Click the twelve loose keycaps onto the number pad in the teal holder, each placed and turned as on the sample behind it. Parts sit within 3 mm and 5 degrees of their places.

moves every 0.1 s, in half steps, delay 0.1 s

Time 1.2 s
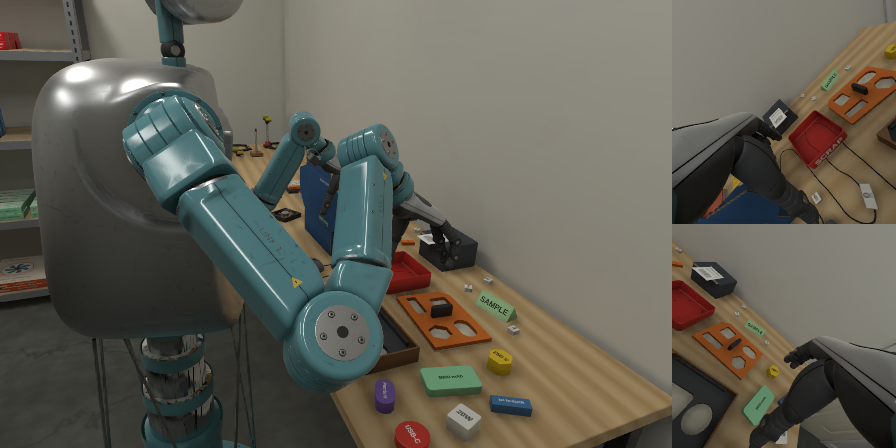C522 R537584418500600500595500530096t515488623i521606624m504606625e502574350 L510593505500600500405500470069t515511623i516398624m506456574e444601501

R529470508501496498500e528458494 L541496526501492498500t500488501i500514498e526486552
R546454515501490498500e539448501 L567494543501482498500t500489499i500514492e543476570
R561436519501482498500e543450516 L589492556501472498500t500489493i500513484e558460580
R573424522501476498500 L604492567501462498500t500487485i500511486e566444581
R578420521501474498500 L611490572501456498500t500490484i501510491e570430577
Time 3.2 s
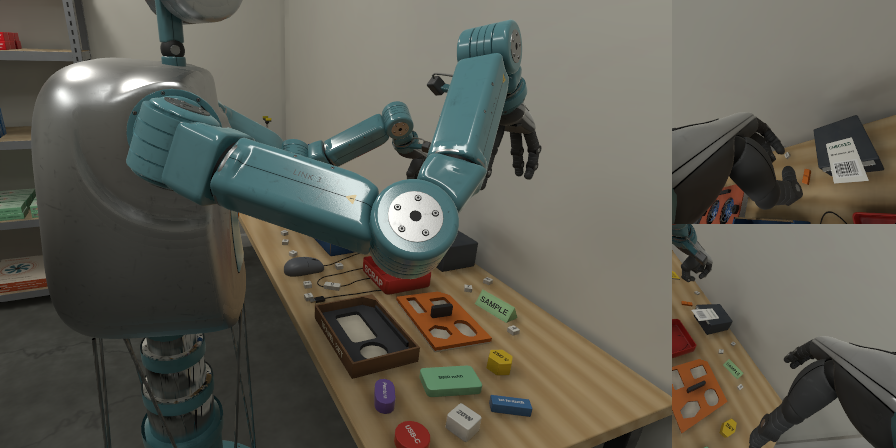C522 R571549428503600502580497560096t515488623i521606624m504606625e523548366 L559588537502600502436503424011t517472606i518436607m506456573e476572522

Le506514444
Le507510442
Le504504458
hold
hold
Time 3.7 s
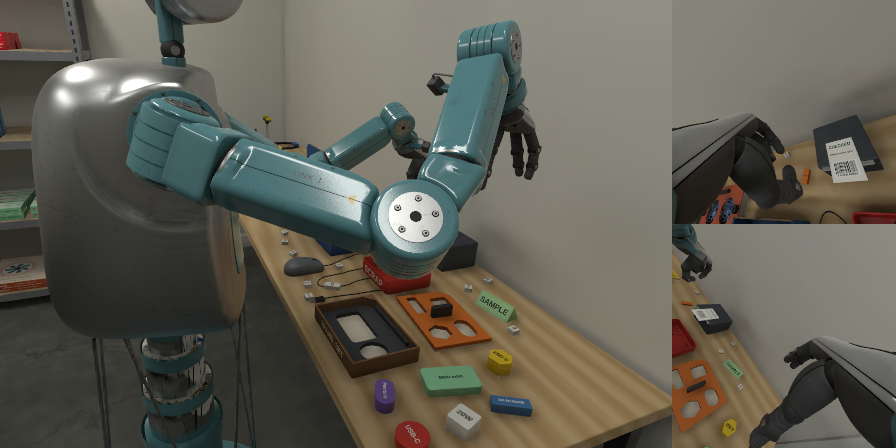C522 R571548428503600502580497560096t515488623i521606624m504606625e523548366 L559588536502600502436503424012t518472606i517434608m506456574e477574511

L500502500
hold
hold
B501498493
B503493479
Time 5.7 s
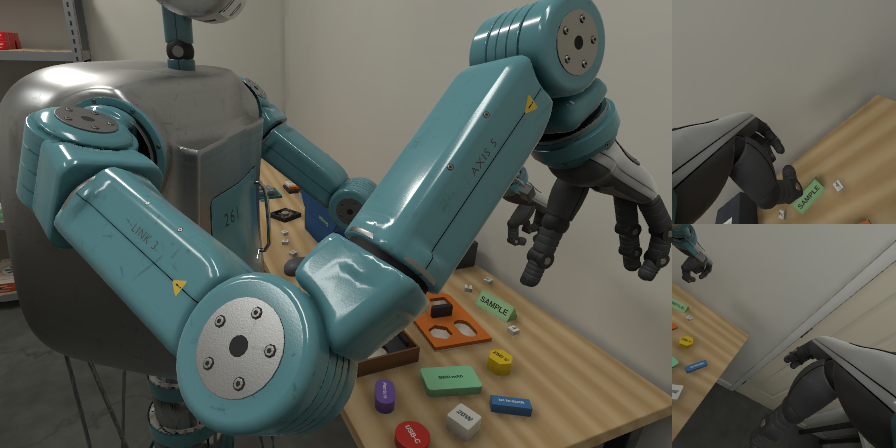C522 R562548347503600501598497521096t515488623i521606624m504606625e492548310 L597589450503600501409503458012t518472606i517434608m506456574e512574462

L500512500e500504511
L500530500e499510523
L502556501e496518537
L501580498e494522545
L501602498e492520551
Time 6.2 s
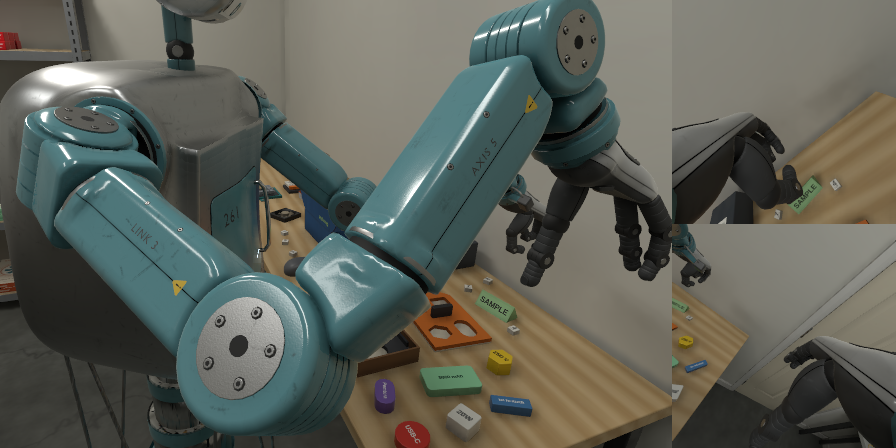C522 R562549347503600501598497521096t515488623i521606624m504606625e492548310 L598597450503600502409504458012t518472606i517434608m506456574e512577468

L501614498e491518542
L502610501e488516519
L500598500e487516501
L501568498
L498542499
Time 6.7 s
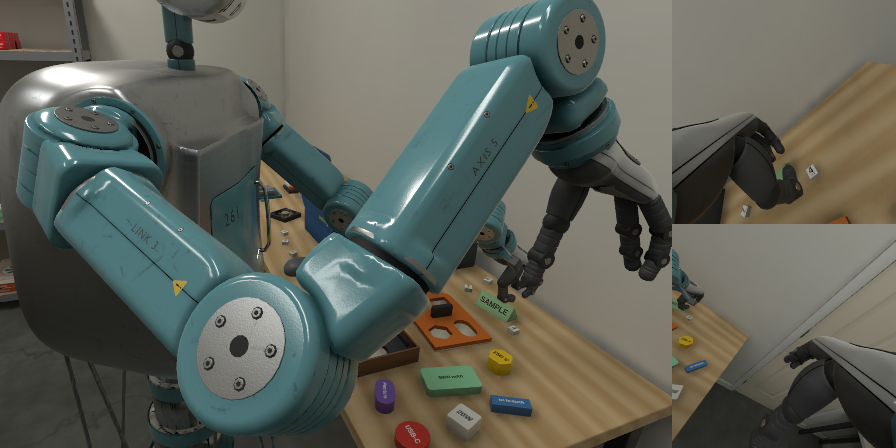C522 R562549347503600501598497521096t515488623i521606624m504606625e492548310 L598625449503600502409503458012t518472606i517434608m506456574e509581473

L500520500
L500508500
hold
hold
L503514497
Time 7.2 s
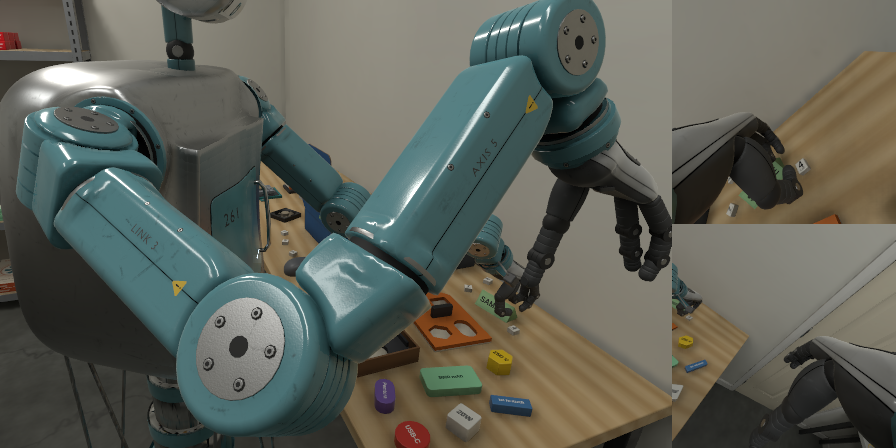C522 R562549347503600501598497521096t515488623i521606624m504606625e492548310 L598629449503600501409503458012t518472606i517434608m506456574e509582473

L507530494
L506536496
L503534499
L500526500
L500516500
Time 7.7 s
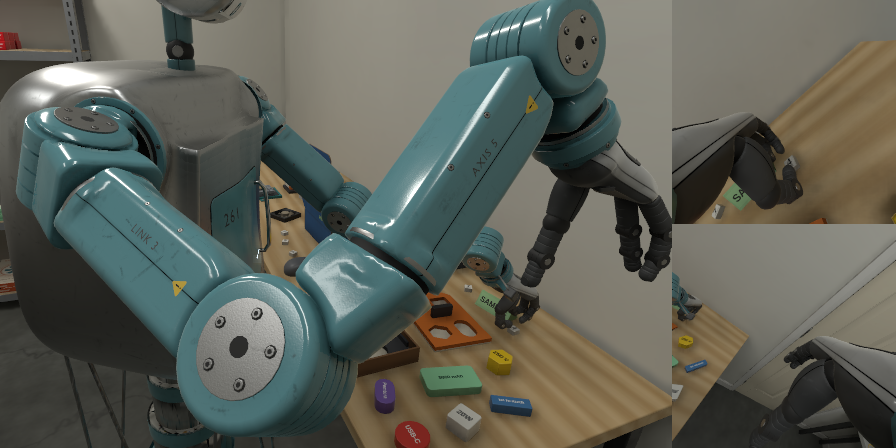C522 R562549347503600501598497521096t515488623i521606624m504606625e492548310 L599637449503600501409503458012t518472606i517434608m506456574e509581470

L500508500
L500504500t500497500i500503500
L500504500t500495500i501505500
Li501505500
Li501506500
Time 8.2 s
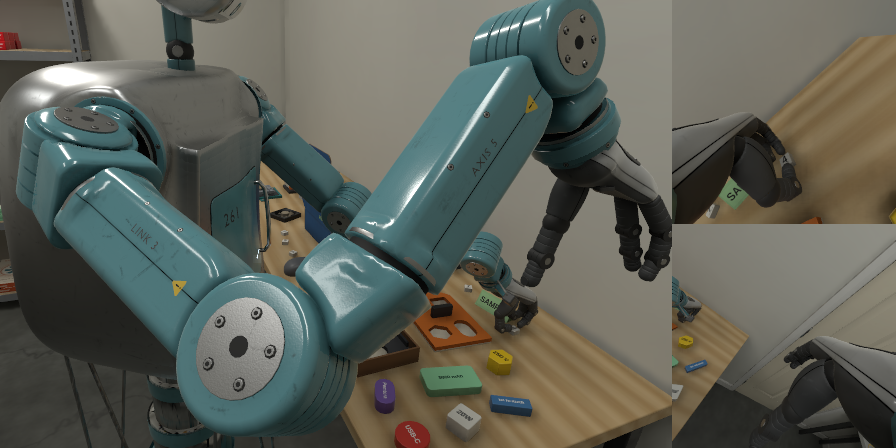C522 R562549347503600501598497521096t515488623i521606624m504606625e492548310 L599638449503600501409503458005t518468606i518438608m506456574e509581469

Li500505500
Lt500499500i500506500
Lt500498500i501506500
Lt500497500i501506499
Lt500496500
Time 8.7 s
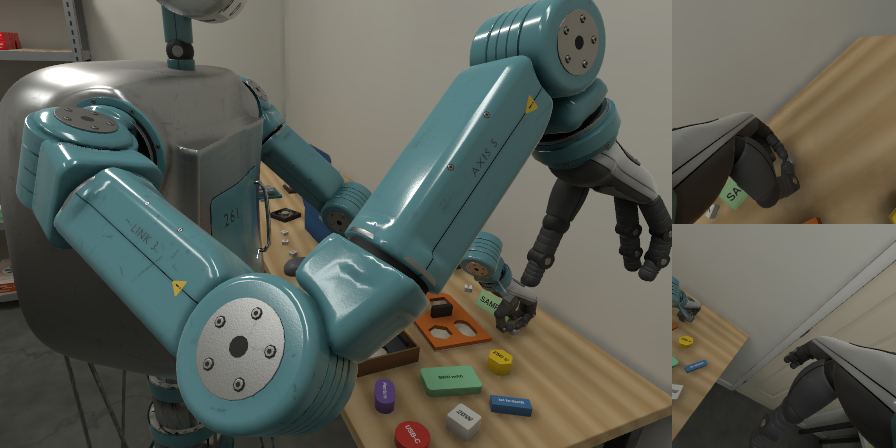C522 R562549347503600501598497521096t515488623i521606624m504606625e492548310 L599638448503600501409503458000t518465606i519447608m506456574e509581470

L499500502
Lt500497500i500501500
Lt500496500
Lt500496500
Lt500495500
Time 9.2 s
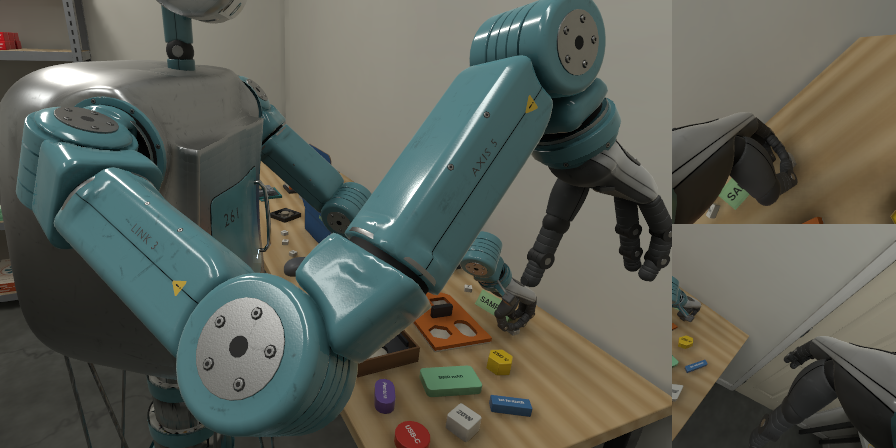C522 R562549347503600501598497521096t515488623i521606624m504606625e492548310 L599638449503600501409503458000t518460607i519448608m506456574e509581470

Lt500498498i500503498m500500499
L500496500t500500498i500502498
L500488500t500506501i500495500
L500472500t500510500i499488500m500500501
L500452500t500511500i498487500
L500452500
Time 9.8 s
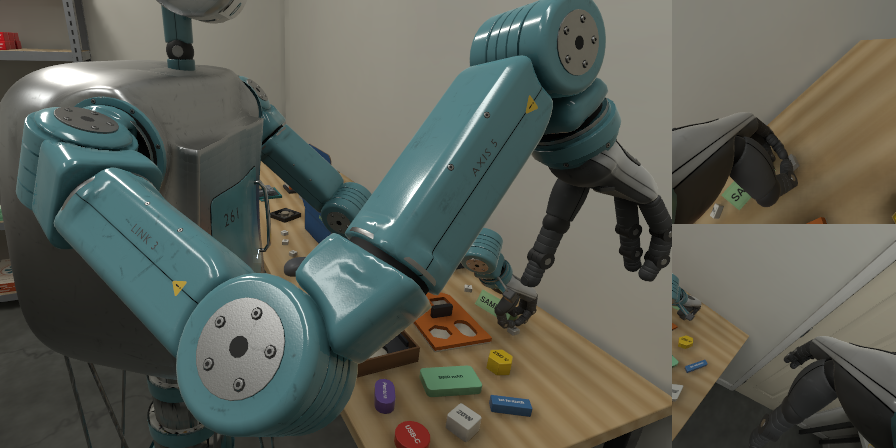C522 R562549347503600501598497521096t515488623i521606624m504606625e492548310 L599634449503600501409504458004t518467607i519440608m506456574e509581471

L500472500
L500490500
L501498498
hold
L500502500
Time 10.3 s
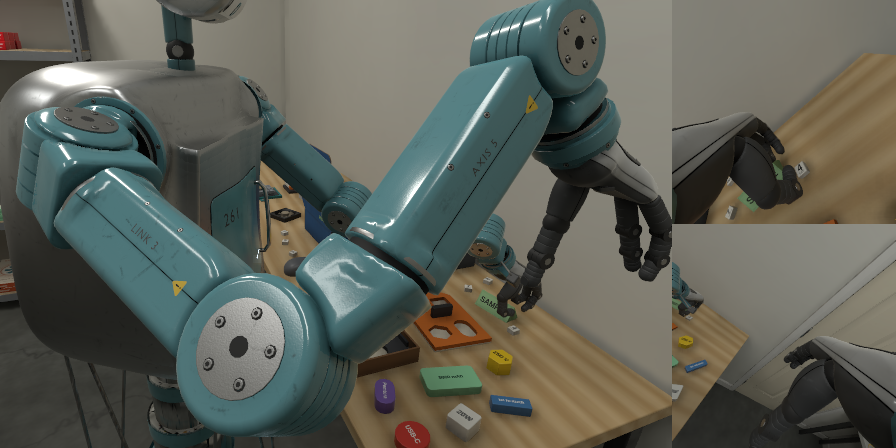C522 R562549347503600501598497521096t515488623i521606624m504606625e492548310 L599629448503600501409503458012t518472606i517434607m506456574e509581471

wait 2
L499518502
L501534503
L500540500
L500534500
L500526500
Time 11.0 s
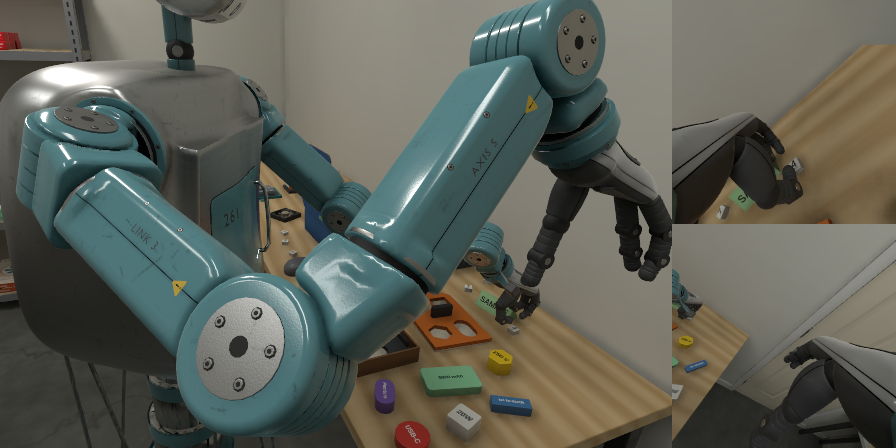C522 R562549347503600501598497521096t515488623i521606624m504606625e492548310 L599635449503600501409503458012t518472606i517434607m506456574e509581470

L500516500
L501508498
L500504500t500497500i500502500
L500502500t500495500i501505500
hold
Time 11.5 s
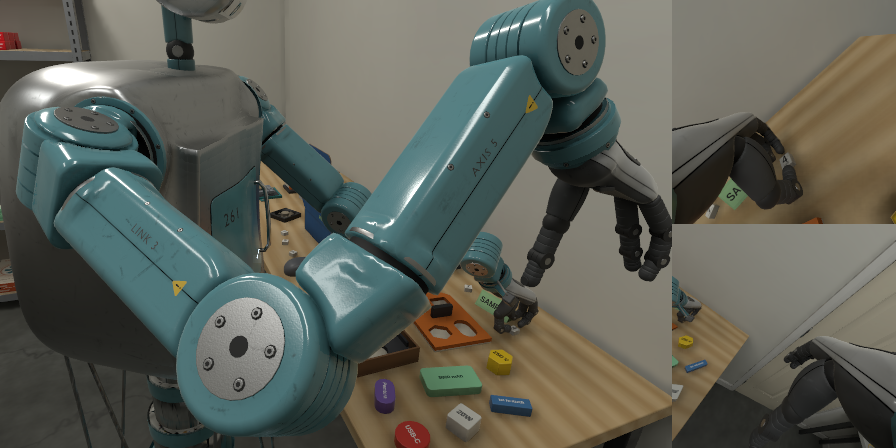C522 R562549347503600501598497521096t515488623i521606624m504606625e492548310 L599638449503600501409503458010t518471607i518435608m506456574e509581469

L500502500t500497500i501505500
Li500505500
Lt500498500i500505501
Lt500498500i500505501
Lt500502500i501505500
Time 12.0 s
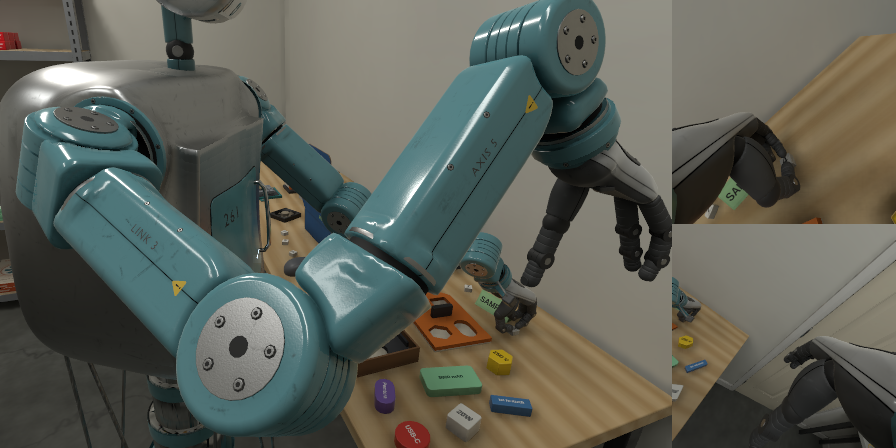C522 R562549347503600501598497521096t515488623i521606624m504606625e492548310 L599639449503600501409504458001t518466607i519444608m506456574e509581469

L500498500t500501500i500503500
L500494500t500498499i500502499m500500499
L500482500t501494498i501503498m500500497
L500468500t501493497i501505497m500500497
L499440502t500497501i500501501m500500501
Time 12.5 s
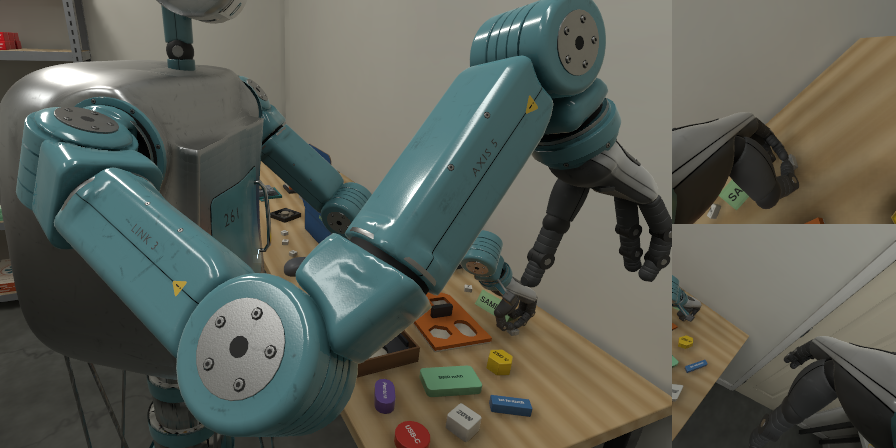C522 R562549347503600501598497521096t515488623i521606624m504606625e492548310 L599636449503600501409503458000t518463605i520449607m506456572e509581470

L500412500t499497501
L500398500e515486515
L502394501t500495500
L500394500t500499499i500502499
L500394500t501499498i501503498m500500498
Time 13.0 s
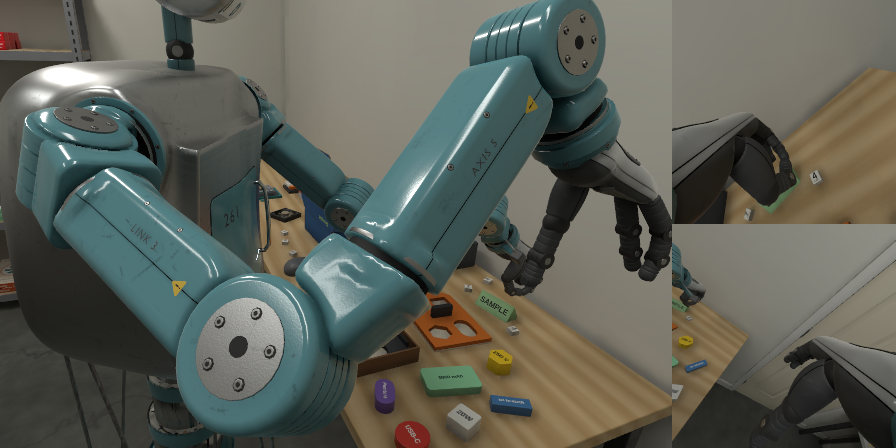C522 R562549347503600501598497521096t515488623i521606624m504606625e492548310 L599612449504600501409504458000t517460607i519448608m507457574e512578473

L500402500t501499498m500500497
L500414500m500500497
L500440500i500502499m500500497
L500464500
L500484500m500500498
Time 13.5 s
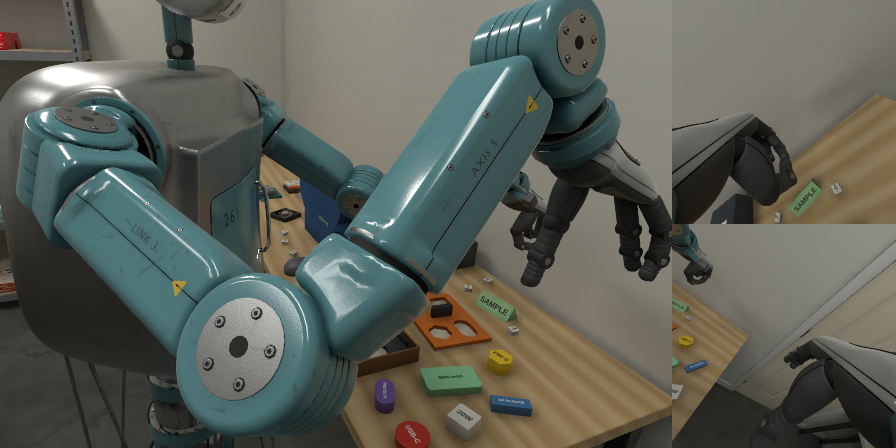C522 R562549347503600501598497521096t515488623i521606624m504606625e492548310 L599590449503600501409504458000t518461606i520449608m507456570e517571473

L501494498
hold
hold
L500512500
L500530500t500501500i500498500m500500501
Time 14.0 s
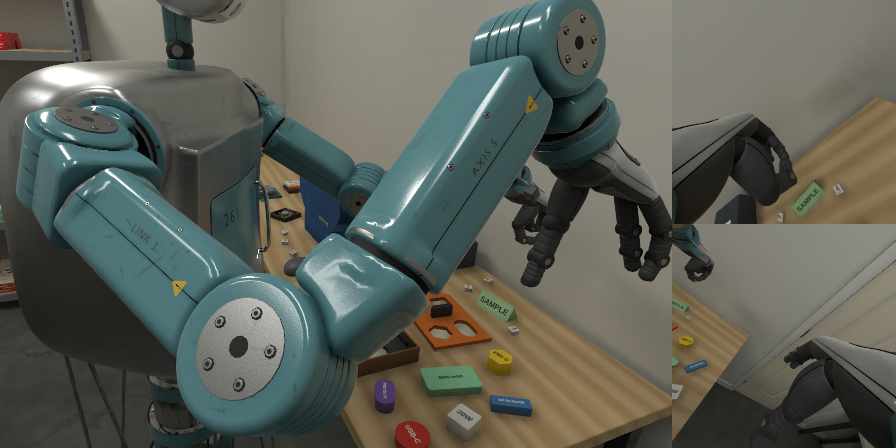C522 R562549347503600501598497521096t515488623i521606624m504606625e492548310 L599589449503600501409503458000t518461606i519449608m507456568e517571472

L500558500500504500500t500507501i499490500m500501503
L500582500500508500500t500511501i498486500m500501504
L500602500500510500500t500510502i498488500m500500505
L500614500500512500500t500506500
L500610500500512500500e478528512
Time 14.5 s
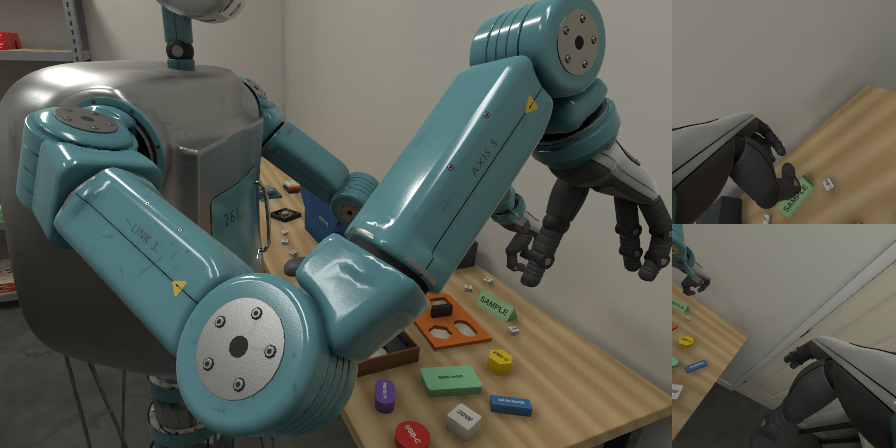C522 R562549347503600501598497521096t515488623i521606624m504606625e492548310 L599609449503600501407503464010t518471607i518435608m507457573e511579474

L500596500501510498500
L500570500
L499544497498504499500
L499520497
L500508500
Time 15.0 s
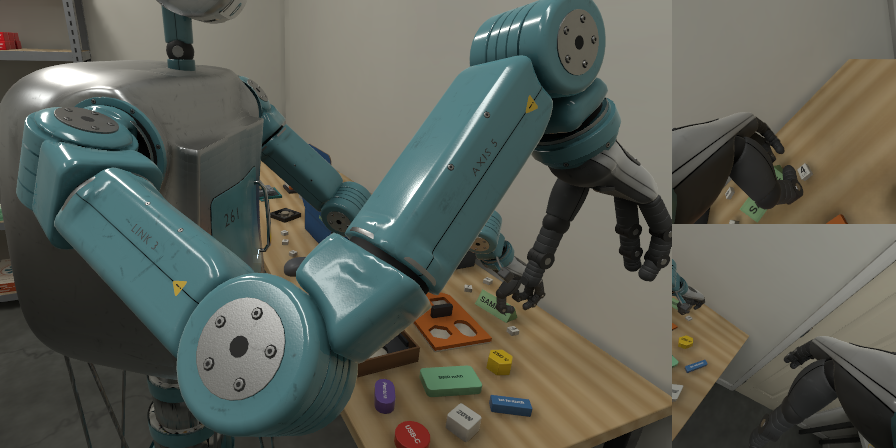C522 R562549347503600501598497521096t515488623i521606624m504606625e492548310 L599628448503600501405503470012t518472607i517434608m507457574e508582475

hold
hold
hold
L497516501
L497534501
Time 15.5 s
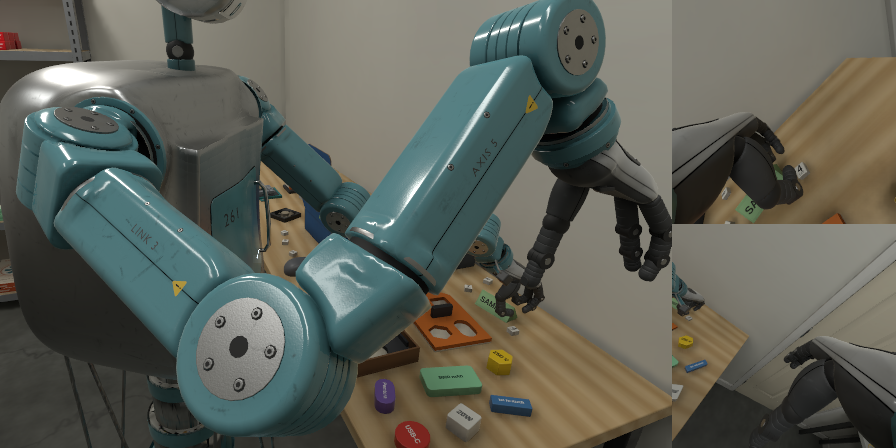C522 R562549347503600501598497521096t515488623i521606624m504606625e492548310 L599630448504600501405504470012t518472607i517434608m507457574e508582474

L497540501
L498534499
L498526499
L500518500
L500510500
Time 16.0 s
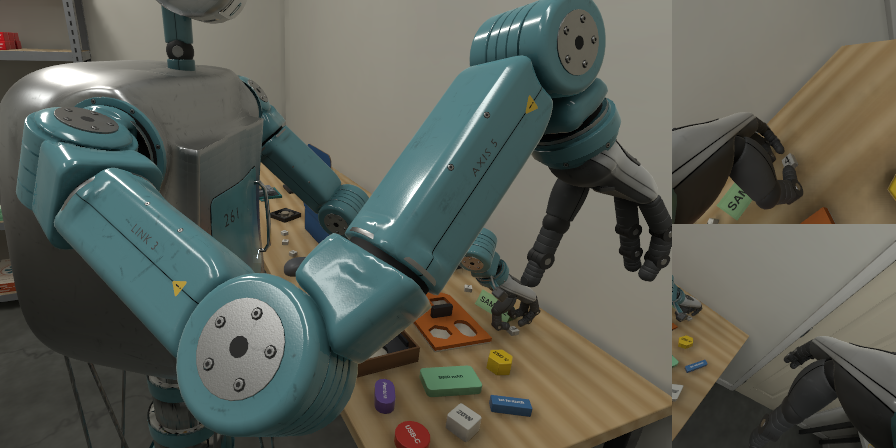C522 R562549347503600501598497521096t515488623i521606624m504606625e492548310 L598638449503600501405503470012t518472607i517434608m507457574e508583473

Lt499497500i500503500
L500502500t500495500i501505500
hold
L500502500i500505500
Lt500498500i500505500
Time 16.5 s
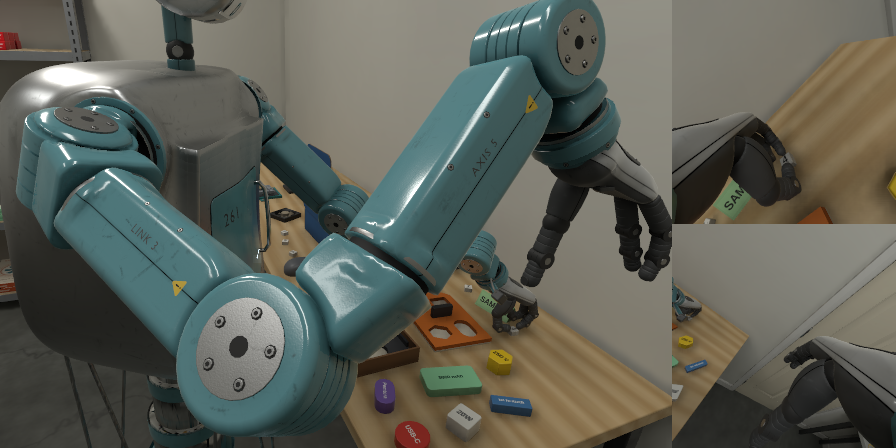C522 R562549347503600501598497521096t515488623i521606624m504606625e492548310 L598639449504600501405504470005t518468607i518439607m507457574e508583473

Li501505501
Lt500498500i501505501
Lt500502499i501505500
L500500500i500505500
L500494500t500498499i500501499m500500499
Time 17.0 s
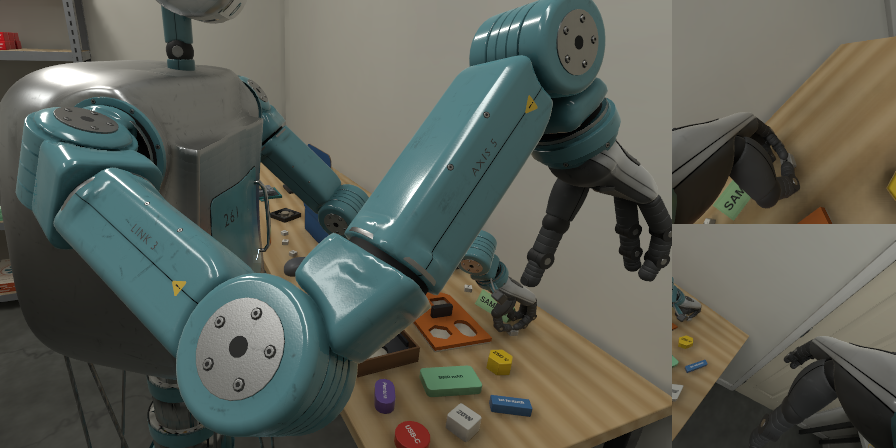C522 R562549347503600501598497521096t515488623i521606624m504606625e492548310 L598639448503600501405504470001t518468606i519448608m507457574e508583473

L499478502t500495499i500502498m500500497
L499468502t501493498i501503497
L499476502t501494498m500500497
Lt500498501i500500502m499500502
Lt499498502
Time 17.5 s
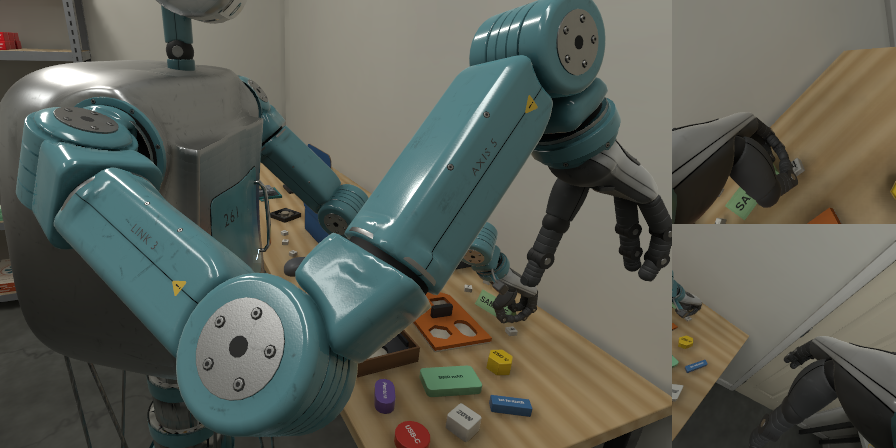C522 R562549347503600501598497521096t515488623i521606624m504606625e492548310 L598634449503600501405504470000t518462605i520449606m506457571e507583474

Lt499497501
L500496500t500501500i499494500
L500486500t500508501i498489500
L500476500t500511500i498487500
L501474498t500509500
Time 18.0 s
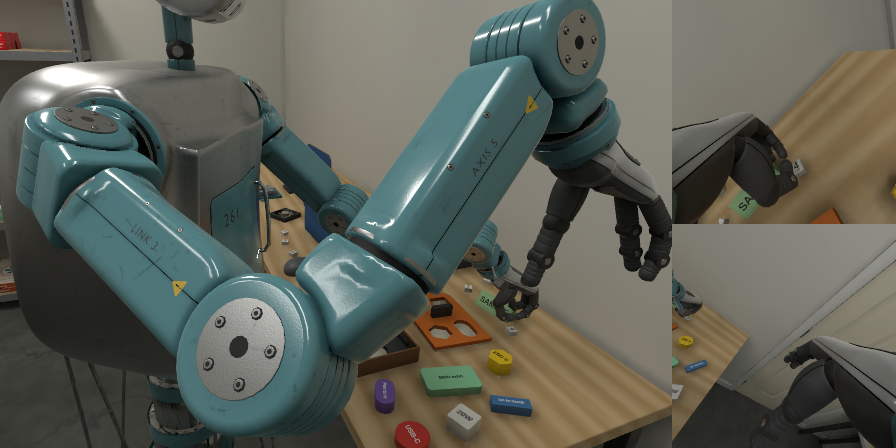C522 R562549347503600501598497521096t515488623i521606624m504606625e492548310 L598631449503600501405504470005t517468607i518439608m506457574e507583475

L502480496
hold
L501500498
hold
hold
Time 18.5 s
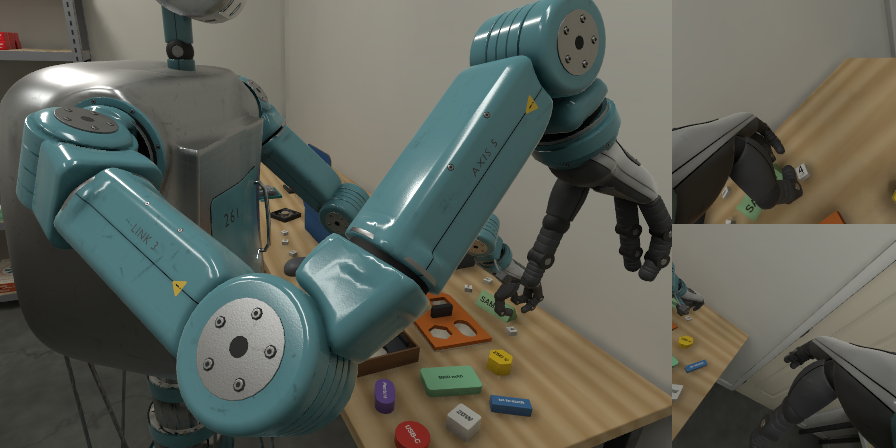C522 R562549347503600501598497521096t515488623i521606624m504606625e492548310 L598629448503600501405504470012t518472607i517434608m506457574e508583474

hold
L496520500500510500500
L494538500500520500500
L496544500500516500500
L498536499
L498528499
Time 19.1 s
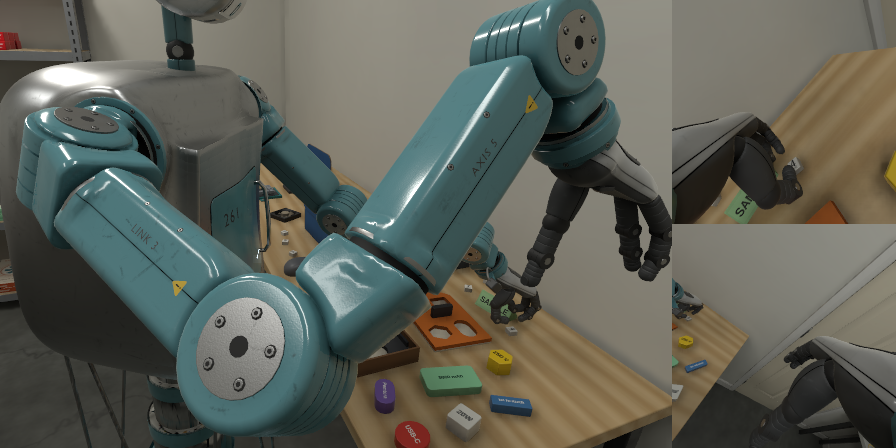C522 R562549347503600501598497521096t515488623i521606624m504606625e492548310 L598636448504600501402504480012t518472607i517434608m506457574e506585476

L500516500
L500508500
Lt500497500i500503500
L500504500t500495500i500505500
Li501505500
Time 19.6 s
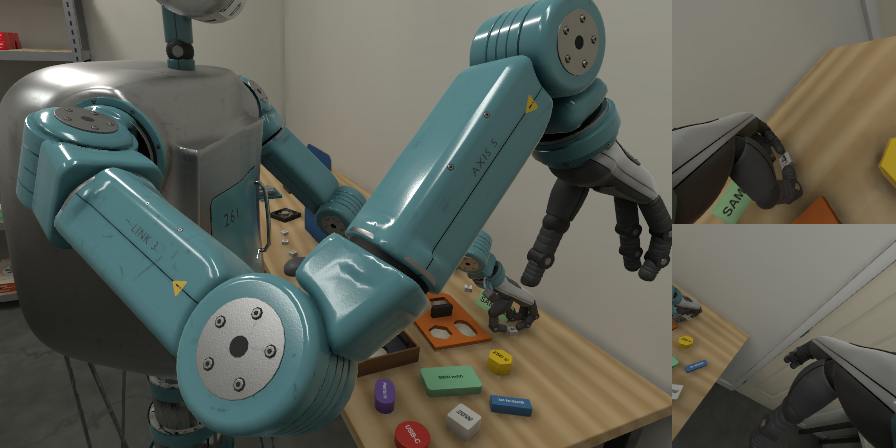C522 R562549347503600501598497521096t515488623i521606624m504606625e492548310 L597639448504600501402504480008t518470607i518436608m506457574e506585475

Li501505500
L500500500t500501500i500501500
Lt500501498i500502498
Lt500499498i500503498m500500498
Lt501497498i501505498m501500497
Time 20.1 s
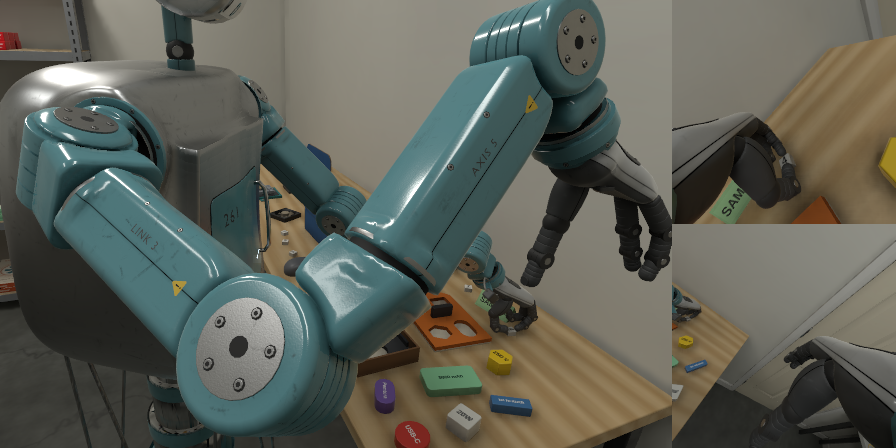C522 R562549347503600501598497521096t515488623i521606624m504606625e492548310 L597639448504600501402504480006t517469606i518439608m506457574e506585475

L500498500m501500497
L500492500t500496499i501505498m500500497
L500482500t500496498i501506497m500500497
L500468500t500494498i501507497m500500497
L500438500t500494497m500500497
